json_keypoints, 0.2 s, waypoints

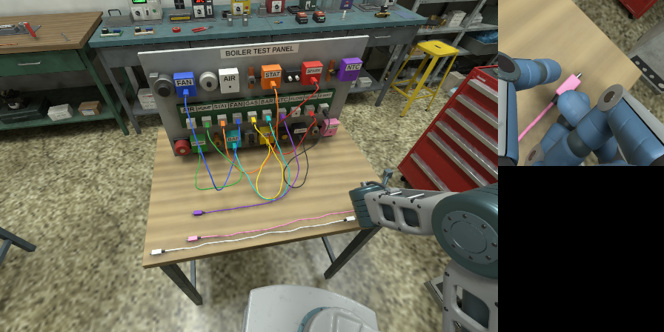R 466 -194 33, 46 -47 -75, -86 -44 -26, 6, tips 0 -39 157, -23 0 98, 0 -14 135, -1 0 151. Base. Head 9 50. Camera 16 175 697, 64 10 -76, 15 -99 0
{"arm": {"points": [410.1, -138.2, 123.0, 476.7, -188.4, 35.9, 454.7, -199.7, 29.3], "thumb": [0.0, -39.0, 157.2], "index": [-23.3, 0.0, 98.3], "middle": [0.0, -14.4, 134.7], "ring": [-1.3, 0.0, 150.9]}, "base": [0.0, 0.0, 0.000], "head": [0.155, 0.864]}

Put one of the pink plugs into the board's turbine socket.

{"arm": {"points": [410.9, -137.1, 105.0, 479.1, -186.8, 18.4, 453.1, -199.9, 10.7], "index": [-23.4, 0.0, 98.3], "middle": [0.0, -10.5, 139.7], "ring": [2.5, 0.0, 148.3]}, "head": [0.154, 0.864]}
